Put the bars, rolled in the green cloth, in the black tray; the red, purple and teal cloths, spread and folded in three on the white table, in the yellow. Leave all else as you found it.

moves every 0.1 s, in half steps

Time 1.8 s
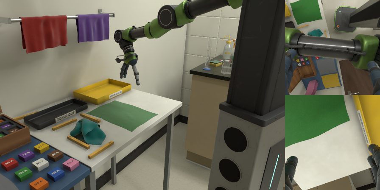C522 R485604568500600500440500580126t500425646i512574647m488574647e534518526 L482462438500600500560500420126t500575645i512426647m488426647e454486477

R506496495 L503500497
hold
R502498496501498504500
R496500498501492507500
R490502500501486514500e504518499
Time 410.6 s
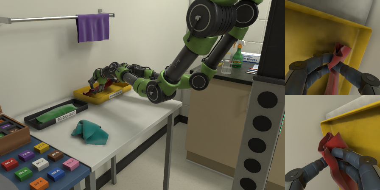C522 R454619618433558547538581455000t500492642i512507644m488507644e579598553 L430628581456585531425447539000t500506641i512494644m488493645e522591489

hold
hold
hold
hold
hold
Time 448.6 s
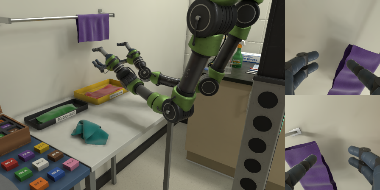C522 R464572602419483556473596490057t500462645i512537647m488537647e589603546 L438572565419483556500405470051t500535645i512466647m488466646e538603470

R484474508516500529500t500504500i500497500m500497500 L485474513520502525500
R486478509512500524500t500502500i500498500m500498500 L488478510516502520500t500501500i500499500m500499500
R491484505510500518500t500504500i500497500m500497500 L491482508513500515500
R494488505507500512500t500499500i500499500m500499500 L495488504509500511500
Rt500499500 L497492500
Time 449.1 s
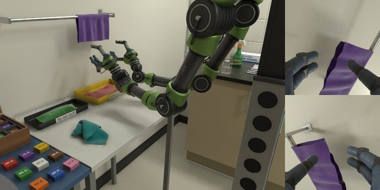C522 R461568603423466554459591498052t500465645i512534647m488534647e581599549 L436568567423466554512409460053t500536645i512466647m488466646e532600476

Ri500501500
hold
hold
R500494500 L500494500
R497490503 L496488501
R494482505 L488480502
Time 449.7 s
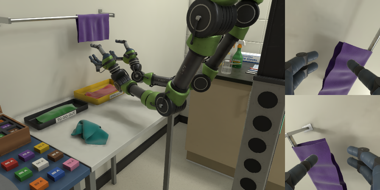C522 R461567604423466554459591498054t500464645i512535647m488534647e580599550 L435567567423466554512409460053t500536645i512466647m488466646e531599477

R489476509 L483472501
R485470510 L480466501
R482466512 L478462502
R482466512 L475460505
R480466514 L474460506
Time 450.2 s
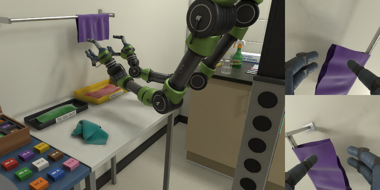C522 R457560607423466554458591498054t500464645i512535647m488534647e576597551 L430559568423466554512409460053t500536645i512466647m488466646e528598479

R480472514 L475466507
R482476512 L478472508
R483480514 L480480511
R483486514 L482484512
R481488515 L482488512
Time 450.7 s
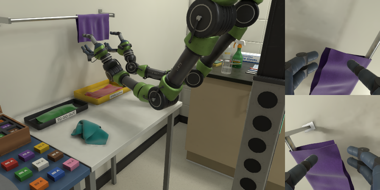C522 R452556610423466553458591498054t500464645i512535647m488534647e571594553 L424555570423466554512409460053t500536645i512466647m488466646e524595483

R480492514 L482492512
R483490511 L483492511
R489490509 L488490507
R495486504 L493486504
R500482500 L498482501
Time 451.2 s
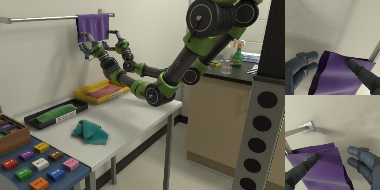C522 R449554612423466554458591498054t500464645i512535647m488534647e567591555 L421553572423466554512409460053t500536645i512466647m488466646e521592485

R502476499 L502476499
R503474497 L502474499
R503474497 L502474499
R503474497 L504474499
R506476498 L507474496
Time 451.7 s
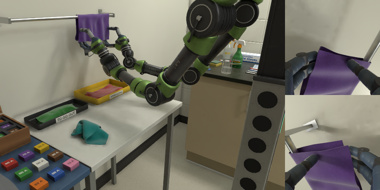C522 R449549612423466554459591498054t500464645i512535647m488534647e567591555 L421547572423466554512409460053t500536645i512466647m488466646e520592486

R509474495 L511476494
R512478493 L512478493
R514478491 L514480491
R515484490 L515482490
R518486488 L517486489
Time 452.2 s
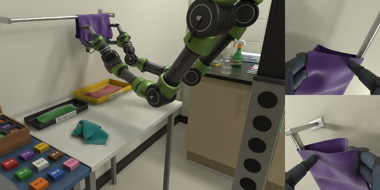C522 R451545611423466554459591498054t500464645i512535647m488534647e568592554 L423543571423466554512409460053t500536645i512466647m488466646e521593485

R520490486 L520488486
R520490486 L521490485
R518492488 L518492488
R512494490 L515492490
R508496494
